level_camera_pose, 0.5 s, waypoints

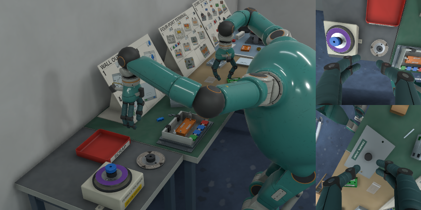R 270 851 1732, -1 100 0, -99 -1 -14, 36, tips 0 -27 146, 12 26 147, -12 25 147. L -118 733 1175, 0 100 0, 42 0 91, 36, tips 0 27 146, 12 -26 147, -12 -26 147. Base. Camera 955, -3 50 87, 100 5 0
R568713683499600500401499486036t500500500i500500500m500500500 L470683544500600500542500591036t500500500i500500500m500500500 B500500500

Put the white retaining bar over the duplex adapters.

R586713727500600500411500454036
